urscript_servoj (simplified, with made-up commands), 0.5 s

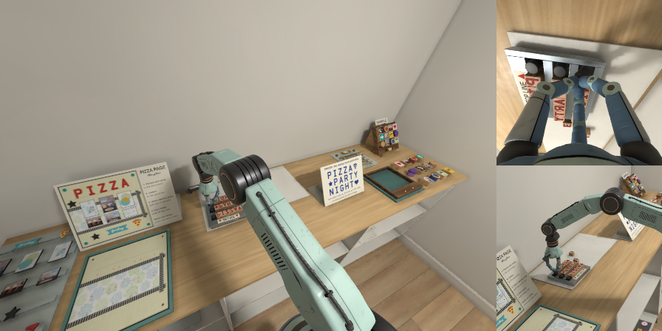R joints -12 58 58 -1 59 36, 640 142 65, 0 0 -100, 92 -40 0, 1, tips 0 -9 147, 7 4 146, -8 4 147. Torso joints 311. Base. Camera 49 177 736, 73 -30 -62, -38 -93 0
servoj([-0.2148, 1.0068, 1.0094, -0.0211, 1.0385, 0.6346])
rq_move(253)
set_thumb([0.000, -0.009, 0.147])
set_index([0.007, 0.004, 0.146])
set_middle([-0.008, 0.004, 0.147])
set_torso([0.311])
set_base([0.000, 0.000, 0.0000])

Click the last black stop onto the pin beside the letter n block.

servoj([-0.2174, 0.9847, 1.0473, -0.0217, 1.0223, 0.7954])
rq_move(251)
set_thumb([0.000, -0.008, 0.146])
set_index([0.010, 0.006, 0.149])
set_middle([-0.007, 0.004, 0.147])
set_base([0.000, 0.000, 0.0001])
